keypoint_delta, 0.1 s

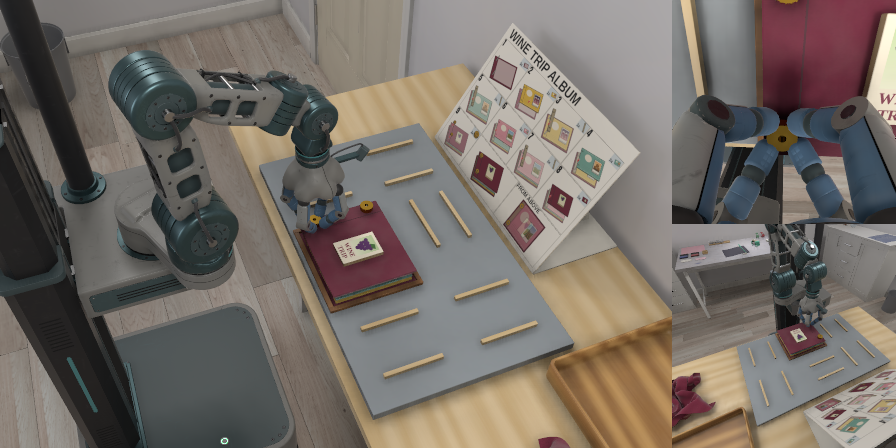R -44 1037 948, 0 100 1, -37 1 -93, 18, tips 0 -19 156, 17 0 156, 0 18 157, -21 0 157. Base. Camera 1111, 0 74 67, 100 0 0

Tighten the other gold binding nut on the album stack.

R500500501501500481495500519t500516492i477500487m500473483r527500484 B500500500
